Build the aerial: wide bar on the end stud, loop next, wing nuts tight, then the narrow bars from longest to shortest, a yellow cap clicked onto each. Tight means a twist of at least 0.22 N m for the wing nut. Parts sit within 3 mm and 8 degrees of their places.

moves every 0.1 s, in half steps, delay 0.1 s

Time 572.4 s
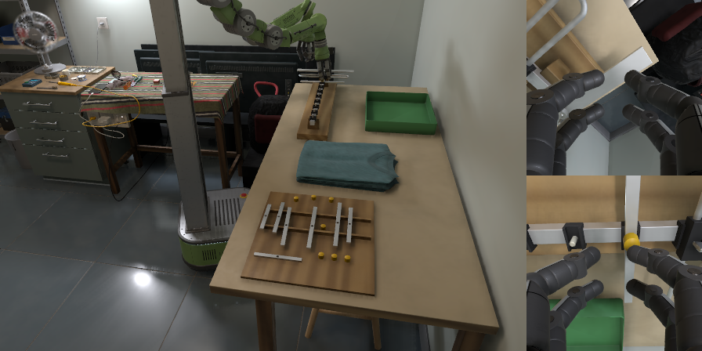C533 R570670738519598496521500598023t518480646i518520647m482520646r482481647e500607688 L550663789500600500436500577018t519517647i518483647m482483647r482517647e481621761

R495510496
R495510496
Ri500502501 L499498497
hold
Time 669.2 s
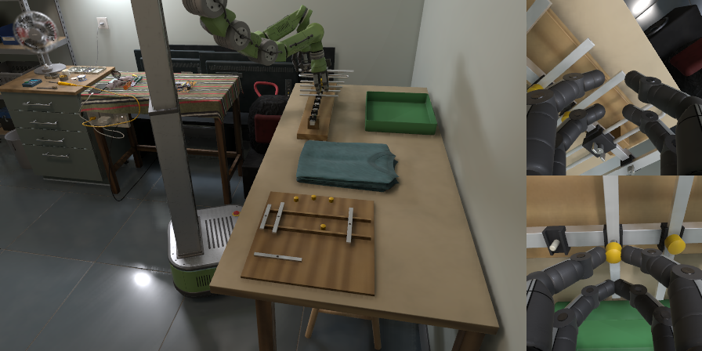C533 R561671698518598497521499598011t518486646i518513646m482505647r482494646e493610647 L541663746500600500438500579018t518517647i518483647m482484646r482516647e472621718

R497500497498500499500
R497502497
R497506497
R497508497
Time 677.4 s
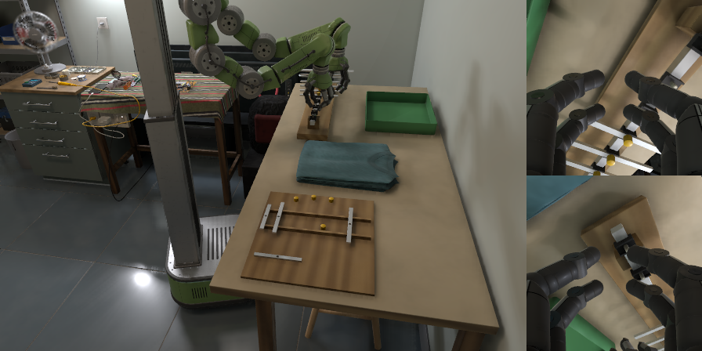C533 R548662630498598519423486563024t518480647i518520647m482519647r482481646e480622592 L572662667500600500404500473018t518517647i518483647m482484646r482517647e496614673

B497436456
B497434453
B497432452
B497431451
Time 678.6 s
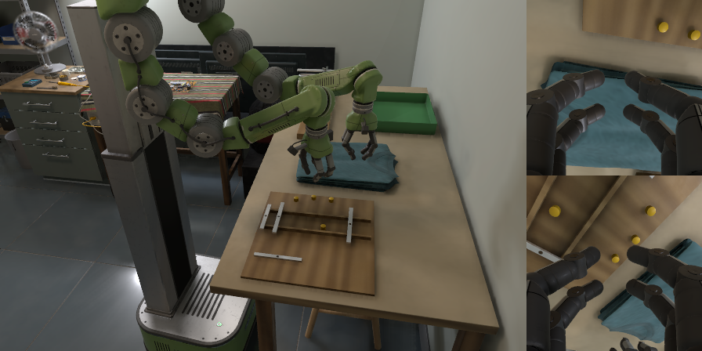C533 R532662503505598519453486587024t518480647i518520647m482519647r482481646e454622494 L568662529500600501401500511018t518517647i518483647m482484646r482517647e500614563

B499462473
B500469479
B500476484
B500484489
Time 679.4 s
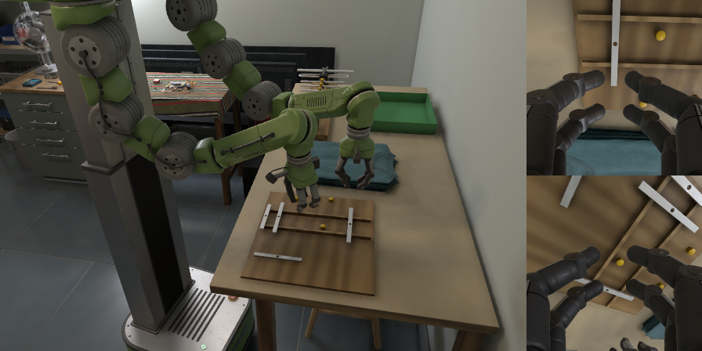C533 R519662472507598518462486591024t518480647i518520647m482519647r482481646e441622471 L558662494501600501402500521018t518517647i518483647m482484646r482517647e494614535

hold
hold
hold
hold
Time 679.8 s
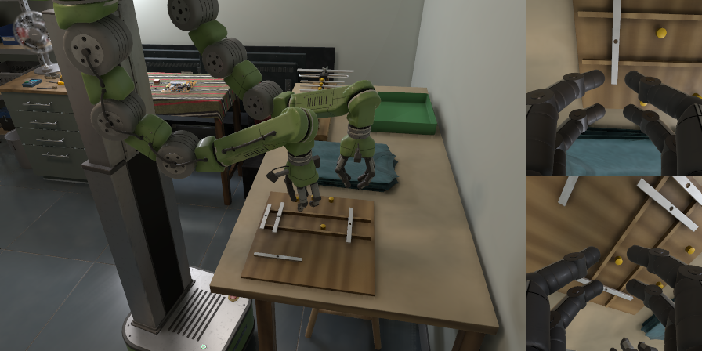C533 R520662473507598518462486591024t518480647i518520647m482519647r482481646e441622471 L559663495500600500402500521018t518517647i518483647m482484646r482517647e494614535

hold
hold
L498526506
L499558508
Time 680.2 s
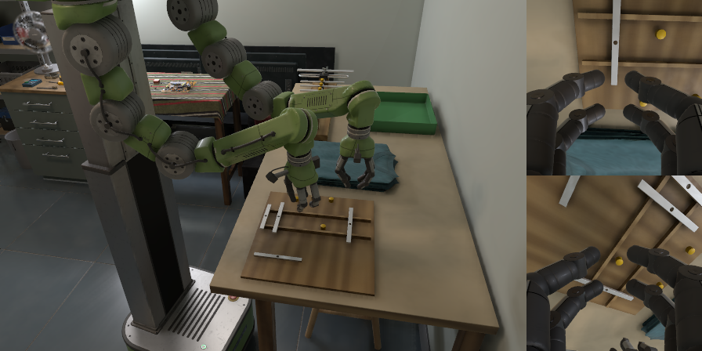C533 R520662472507598518462486591024t518480647i518520647m482519647r482481646e441622471 L559662494500600500402500521018t518517647i518483647m482484646r482517647e494614535

L499592513
L501608513
L499610513498502499500
L499596508
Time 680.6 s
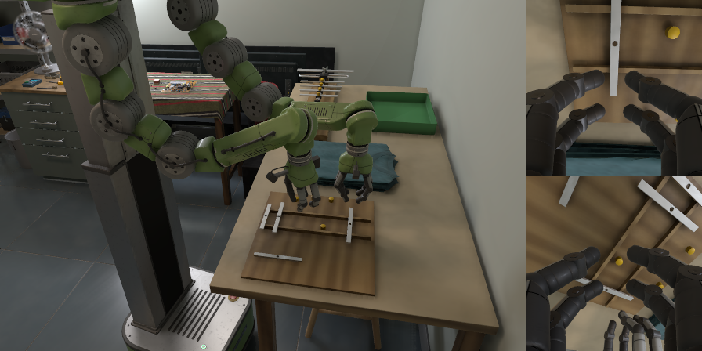C533 R520662473507598518462486591024t518480647i518520647m482519647r482481646e441622471 L559679496500600501402499522018t518517647i518483647m482483646r482517647e493616536

L498568504
L497544503
L497520501
hold
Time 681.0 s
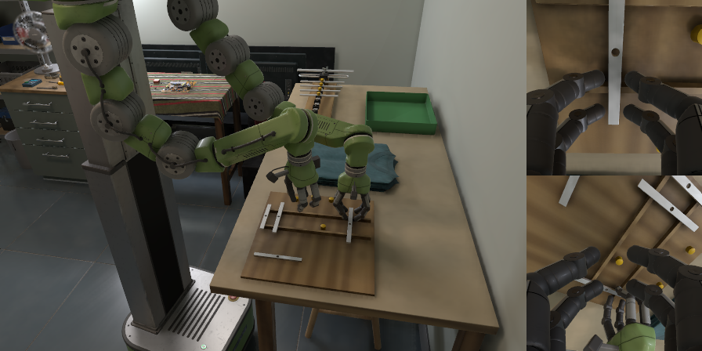C533 R520662473507598518462486591024t518480647i518520647m482519647r482481646e441622471 L559695497500600501403500522018t518517647i518483647m482483646r482517647e494616536

hold
hold
Lt500497500i500503500m500502500r500497500
R497496501 Lt500495500i500506500m500505500r500495500
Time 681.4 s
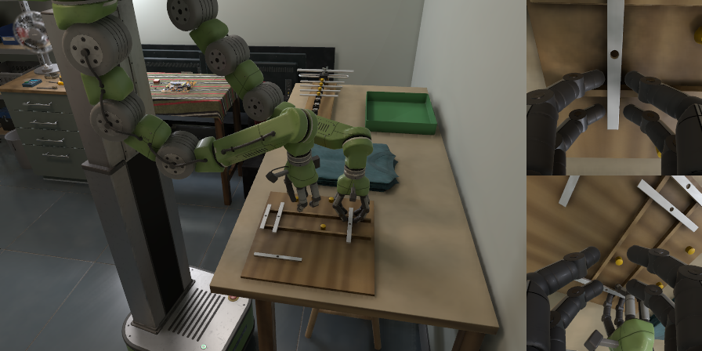C533 R520662473507598518462486591024t518480647i518520647m482519647r482481646e441622471 L559696497500600500403500522018t518517647i518483647m482483646r482517647e494616536

Lt500495500r500495500
R497496501 Lt500495500i500506500m500505500r500495500
R498496499 Lt500499500i500501500m500505500r500495500
R498494499 Lt500496498i500506497m500505498r500495498
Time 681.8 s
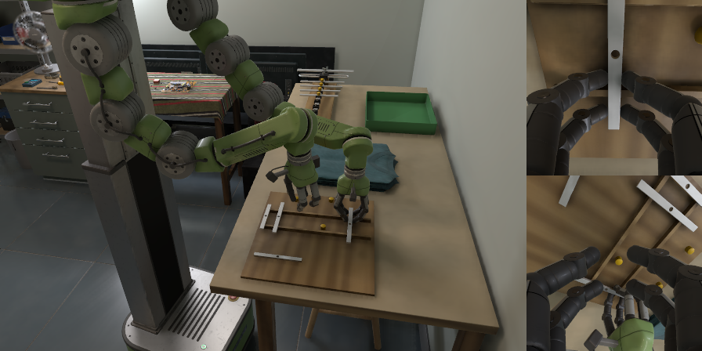C533 R520662473507598518462486591024t518480647i518520647m482519647r482481646e441622471 L559696497500600500403500522010t518513647i518487647m482487647r482513647e494616536

Lt500491496i500514494m500512495r500488495
R499496502 L497494501t500486494i500521490m500519491r500481491
L499472502t500486493i500521490m500519490r500481490
L502448505500506500500
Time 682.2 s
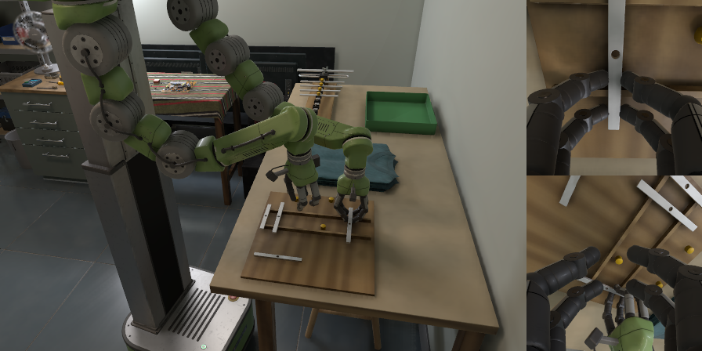C533 R520661472507598518462486591024t518480647i518520647m482519647r482481646e441622471 L559696497500600500403500522007t518512647i518488647m482488647r482512647e494616537

L512438518500534500500
L523442533500562500500t500487494m500518491r500482491
L532450544500580500500
R501502503500498500500 L535458547502586501500
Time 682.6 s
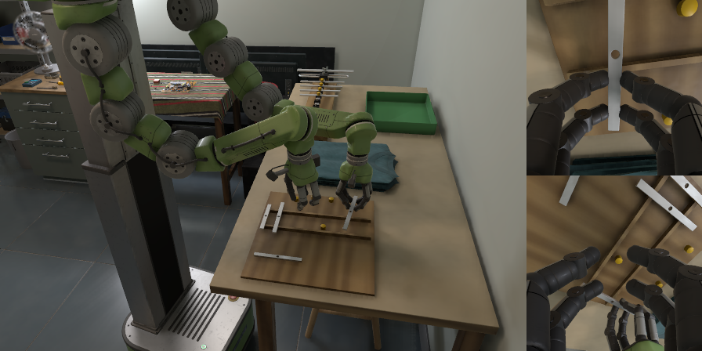C533 R520661473507598518462486591024t518480647i518520647m482519647r482481646e442622471 L562685500501600500410501543006t518511646i518489647m482489646r482511646e494617539

R512514514499484497500 L535460545502588501500
R523532527498468495500 L534460544502590501500
R540554545496448490500 L534460544500590500500
R552568556495434487500 L535460547500588500500
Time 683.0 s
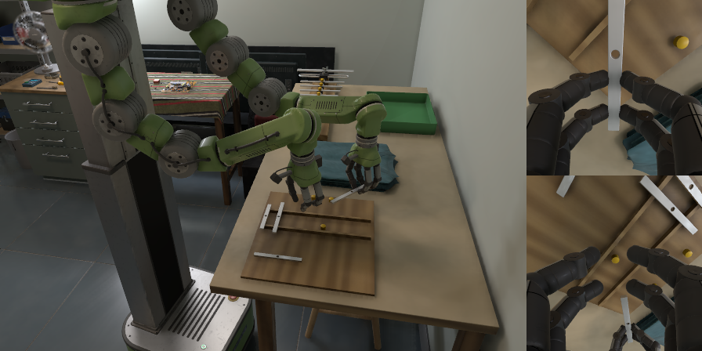C533 R521663474507598518455487588023t518480647i518520647m482519647r482481646e444622472 L568678509501600500445501584006t518511646i518489647m482489646r482511646e498615542

R559574566495426485500 L535458547502588501500
R556572562495430485500 L534460544502588501500
R545558549497444486500 L534460544502588501500
R529538534498460488500 L531462541500582500500
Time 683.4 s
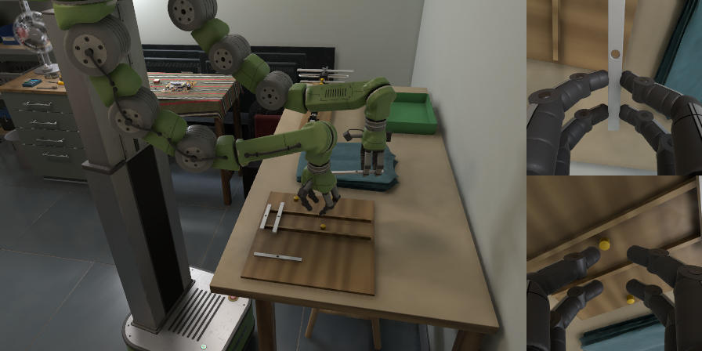C533 R534679487505598518416495554023t518480647i518520647m482519647r482481646e453620476 L577669519500600500513500599006t518511646i518489647m482489646r482511646e504610545

R515518517499478493500 L524468532500566500500
R502504505500492496500 L512478522500546500500
L504486510501524498500
R496498498 L498494504503508499500
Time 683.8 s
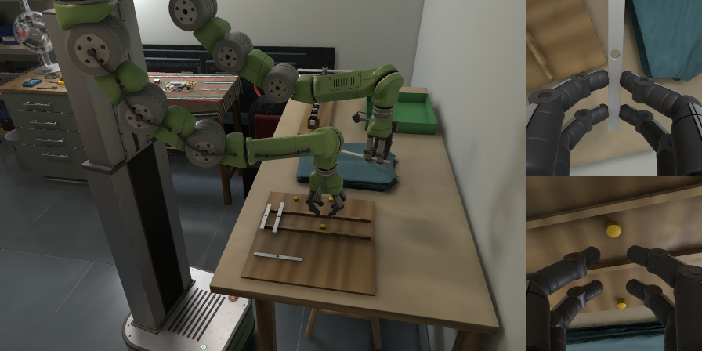C533 R539685492506598518407499537023t518480647i518520647m482519647r482481646e457618478 L583663526500600499558501582006t518511646i518489647m482489646r482511646e508606548

hold
hold
L496498498500500500500
hold
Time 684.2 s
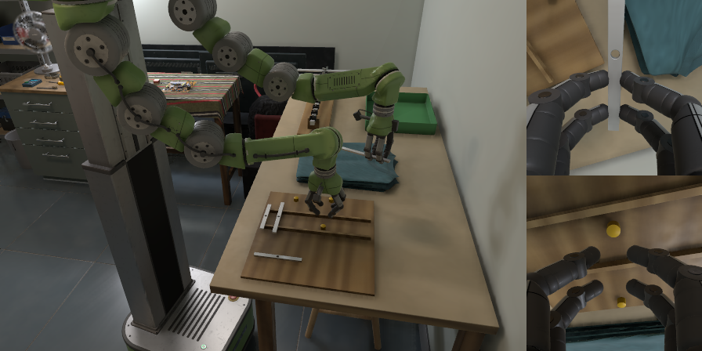C533 R539685492507598518407500537023t518480647i518520647m482519647r482481646e457619478 L583662527500600500560500580006t518511646i518489647m482489646r482511646e508605548

R496508498
R495524496
R496538494
R498542495
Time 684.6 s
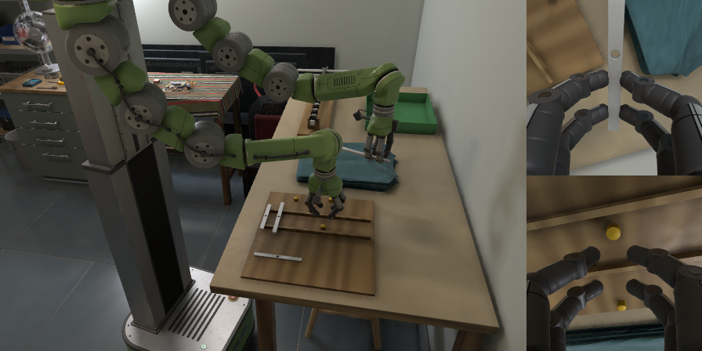C533 R538687492507598518407500537023t518480647i518520647m482519647r482481646e457619478 L583662527500600500561500580006t518511646i518489647m482489646r482511646e508606548

R497540497
R498530499
R497518501
hold
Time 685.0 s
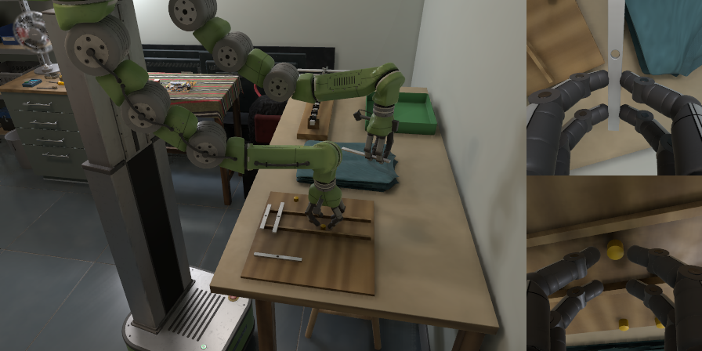C533 R539696491507598518407499537023t518480647i518520647m482519647r482481646e458619477 L583662527500600500561500580006t518511646i518489647m482489646r482511646e508605548

hold
hold
R496500498
hold
Rt500503500i500498500m500497500r500502500 Lr500483492
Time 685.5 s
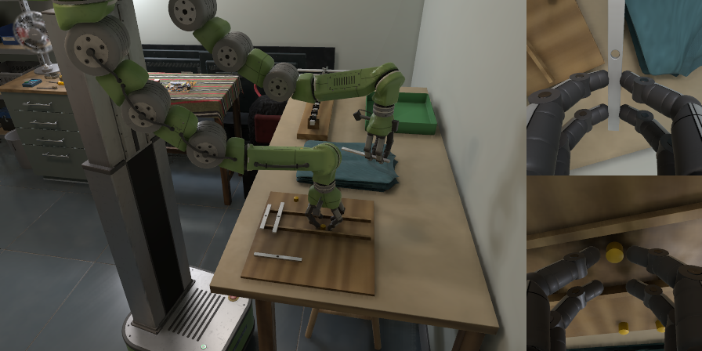C533 R539697492507598518407500537023t518480646i518519646m482519647r482481646e458619477 L583662527500600500561500580006t518511646i518489647m482489646r482511646e508605548

Rt500505500i500496500m500495500r500505500 Lt500488495i500519491m500517492r500484493
L498494499
Rt500505500i500496500m500495500r500505500 Li500518491m500516493
Rt500505500i500496500m500495500r500505500 L496494500t500489495r500485493
Rt500505500i500495500m500495500r500505500 L496494500i500518492
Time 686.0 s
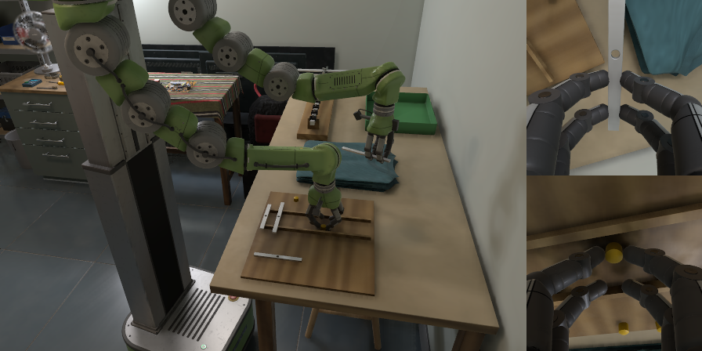C533 R539697491507598518407500537015t518485647i518516646m482515647r482485646e458619477 L583662527500600500561500580007t518511646i518489647m482489646r482511646e509605548

Rt500499500i500501500m500495500r500505500 Li500517492
Rm500495500r500505500 L498494499
R496496498t500499499i500500499m500495500r500505500
R498476499m500495500r500505500
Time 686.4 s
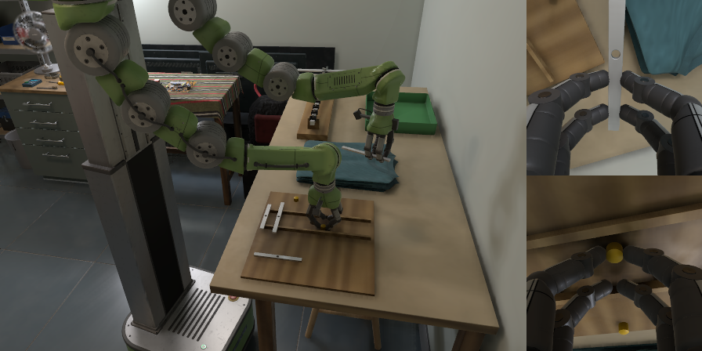C533 R539696491507598518407500537014t518486647i518516647m482509647r482491647e458619477 L583661527500600500561500580007t518512646i518489646m482489646r482512646e508605548

R495450496500504500500t500504499i500495499m500496498r500504498 L493496497
R479428483494526500500t500509497i500489496m500490495r500509495 L476496486
R460418466488550502500t500512495i500483493m500485491r500515491 L453498467
R447416456484568502500t500511495i500483493 L425500447
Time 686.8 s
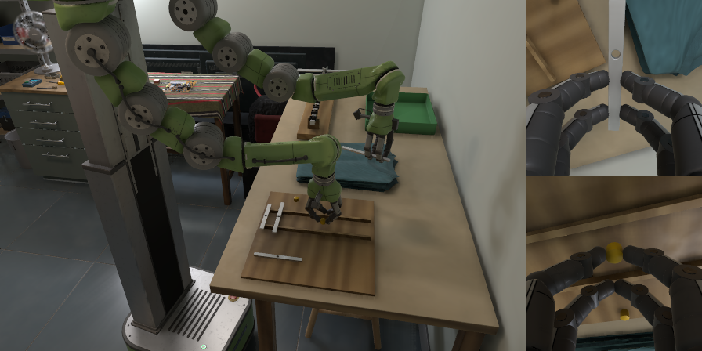C533 R537688490508598516410501543012t518487646i518515646m482506646r482494646e454620477 L582661526500600500561500580007t518512646i518489646m482489646r482512646e507606548

R443418450483578499500t500511496 L409500432
R444422448484578498500m500486493r500514493 L403502427
R449428451487574495500 L406502429
R460444462489560495500 L424502442
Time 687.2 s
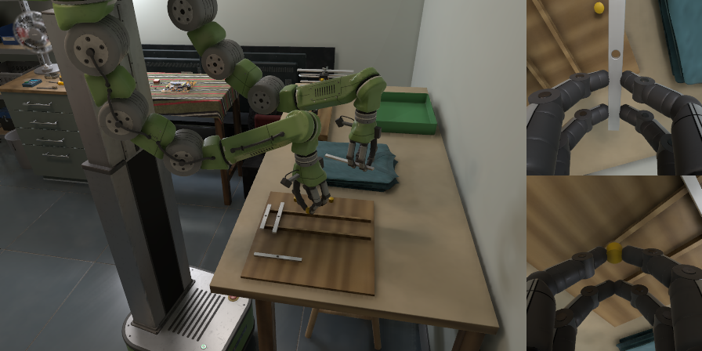C533 R526671480514599499443509582011t518487646i518514646m482505645r482494645e442624477 L565662513501600500561499580007t518512646i518489646m482489646r482512646e495615544

R470462474491542496500 L447502461497502501500
R486480488494522498500e496496500 L472502480e489514495
R495492496e500496500 L490500494499500502500
R498498499499502502500e504496500
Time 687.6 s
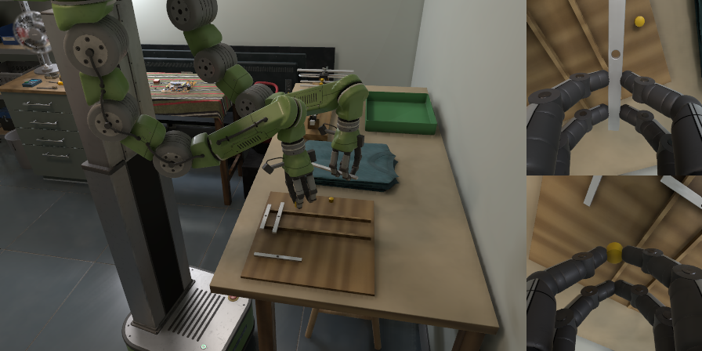C533 R520662474516598489472515595011t518487646i518514646m482505645r482494645e437625477 L553662504501600499561500579007t518512646i518489646m482489646r482512646e488620542

Re504498500 L499498502
hold
hold
hold
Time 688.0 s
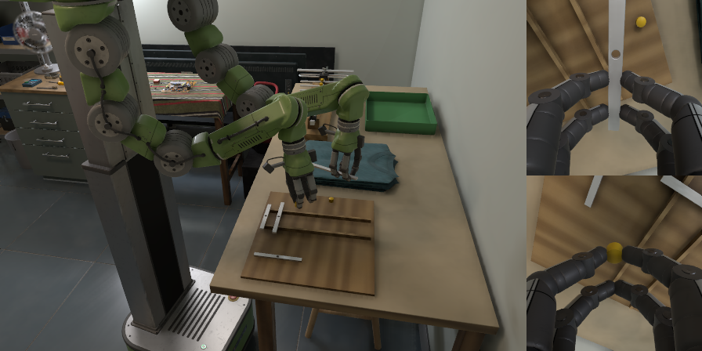C533 R520662473515598489472515595011t518487646i518514646m482505645r482494645e437624477 L553662504500600500561500579007t518512646i518489646m482489646r482512646e488620542

B500502501
B499507504
B499515509
B498524514
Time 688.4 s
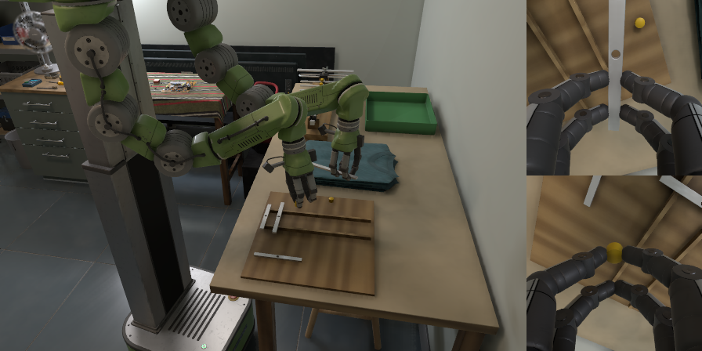C533 R521662474515598489472515595011t518487646i518514646m482505645r482494645e438624478 L553662505500600500561500580007t518512646i518489646m482489646r482512646e489620543

B497532519
B496539523
B495545527
B494551530
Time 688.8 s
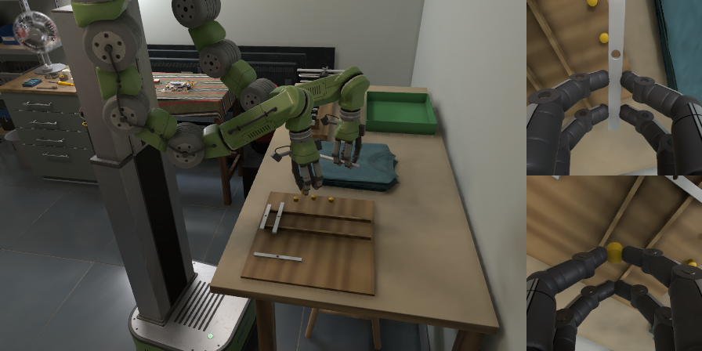C533 R527662492516598490467515593011t518487646i518514646m482505645r482494645e444624491 L558662524500600500556500583007t518512646i518489646m482489646r482512646e491620559

B493556533
B493561535
B493564538
B492566539
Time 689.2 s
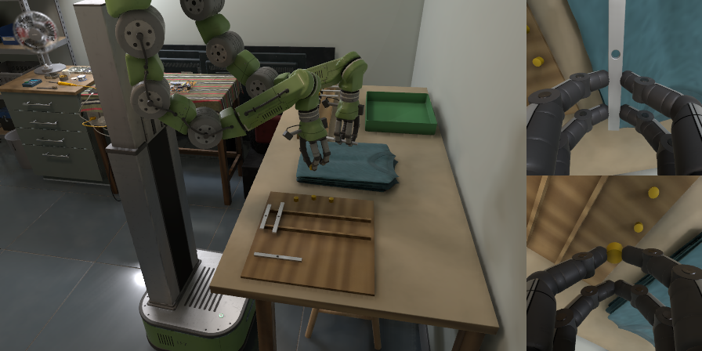C533 R536662525517598491459515590011t518487646i518514646m482505645r482494645e453624517 L564662560500600500548500587007t518512646i518489646m482489646r482512646e494620588

B492566540
B492567540
B492566539
B492564537
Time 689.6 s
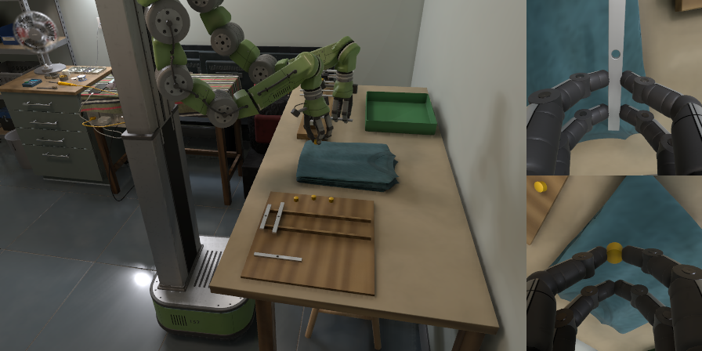C533 R543662567518598493449515584011t518487646i518514646m482505645r482494645e461624549 L567662605500600499538500592007t518512646i518489646m482489646r482512646e494620625

B493560536
B494556534
B494551530
B495546527
